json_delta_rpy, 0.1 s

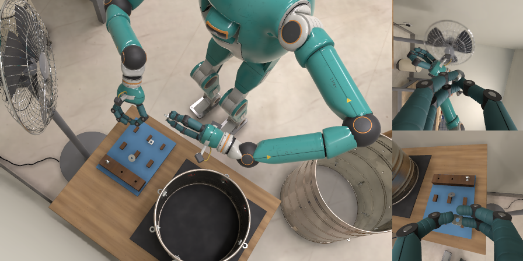R 573 30 117, 48 33 -81, 41 -90 -12, 7, tips 0 -14 129, 12 6 129, -12 14 130. L 493 168 283, 36 -93 6, 6 9 99, 0, tips 0 6 144, 12 -7 146, -12 -1 145. Base. Camera 753 484 1253, -27 -24 -93, -73 68 4

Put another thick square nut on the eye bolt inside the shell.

{"right": {"position": {"x": 4.1, "y": 0.5, "z": 18.1}, "rotation": {"roll": 3.0, "pitch": 3.9, "yaw": -1.9}, "grip": 0.03}}
